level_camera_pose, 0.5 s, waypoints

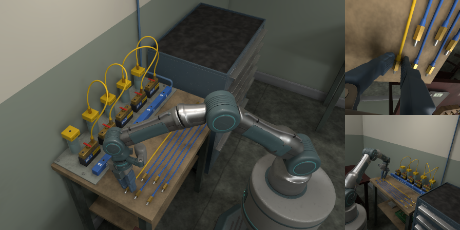R -130 1039 649, 19 98 -12, 85 -22 -47, 20. Base. Camera 1051, 2 70 71, 100 -3 0
R468760412519598488585478453020 B500500500

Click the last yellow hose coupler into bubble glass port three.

R467761412519598489585478453009
